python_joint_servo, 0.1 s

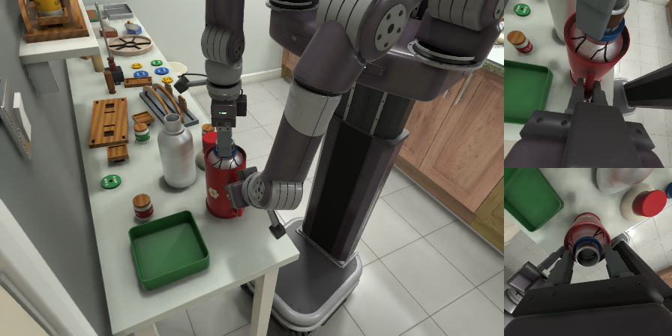R joints -19 33 36 104 0 7 -120, 357 -88 1011, -1 0 -100, -66 -75 0, 58. L joints -8 58 54 54 69 50 -162, 380 -14 925, -21 -69 -69, -96 29 0, 18. Torso joints 918. Base. Camera 718 369 1454, -52 -53 -67, -74 67 4
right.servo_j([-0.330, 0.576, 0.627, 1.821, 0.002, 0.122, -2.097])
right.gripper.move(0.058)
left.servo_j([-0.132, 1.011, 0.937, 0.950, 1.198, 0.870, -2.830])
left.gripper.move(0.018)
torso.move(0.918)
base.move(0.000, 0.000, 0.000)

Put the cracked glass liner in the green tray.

right.servo_j([-0.330, 0.576, 0.626, 1.822, 0.004, 0.124, -2.100])
right.gripper.move(0.036)
left.servo_j([-0.131, 1.011, 0.938, 0.950, 1.199, 0.870, -2.831])
left.gripper.move(0.000)
